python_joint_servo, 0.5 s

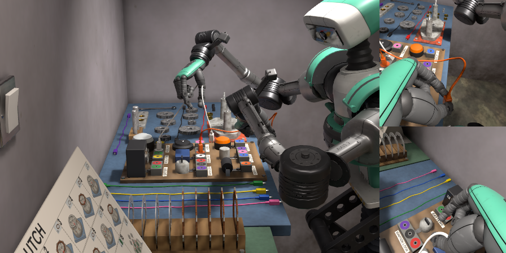R joints 62 52 -22 110 92 -87 17, 489 -167 188, -18 35 -92, 82 57 6, 10, tips 15 30 124, 15 65 125, 7 44 74, -10 40 66, -21 39 60. L joints 85 44 -70 126 114 -56 22, 287 -56 134, -63 -27 -73, -40 92 0, 1, tips 15 -36 124, 16 -59 125, 6 -45 66, -10 -42 58, -22 -41 53. Torso joints 191. Base. Camera 495 1373 591, 1 -96 -29, -100 0 -2
right.servo_j([1.084, 0.906, -0.376, 1.920, 1.600, -1.511, 0.291])
right.gripper.move(0.010)
right.move_thumb(0.015, 0.030, 0.124)
right.move_index(0.015, 0.065, 0.125)
right.move_middle(0.007, 0.044, 0.074)
right.move_ring(-0.010, 0.040, 0.066)
right.move_little(-0.021, 0.039, 0.060)
left.servo_j([1.475, 0.774, -1.226, 2.195, 1.994, -0.986, 0.379])
left.gripper.move(0.001)
left.move_thumb(0.015, -0.036, 0.124)
left.move_index(0.016, -0.059, 0.125)
left.move_middle(0.006, -0.045, 0.066)
left.move_ring(-0.010, -0.042, 0.058)
left.move_little(-0.022, -0.041, 0.053)
torso.move(0.191)
base.move(0.000, 0.000, 0.000)

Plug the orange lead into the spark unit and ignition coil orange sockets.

right.servo_j([1.349, 0.715, -0.507, 1.574, 1.623, -1.702, 0.070])
right.gripper.move(0.011)
right.move_thumb(0.016, 0.029, 0.124)
right.move_middle(0.007, 0.043, 0.074)
left.servo_j([1.477, 0.771, -1.226, 2.194, 1.993, -0.986, 0.381])
left.gripper.move(0.000)
left.move_thumb(0.017, -0.042, 0.123)
left.move_index(0.017, -0.053, 0.123)
left.move_middle(0.006, -0.045, 0.065)
left.move_little(-0.021, -0.041, 0.053)
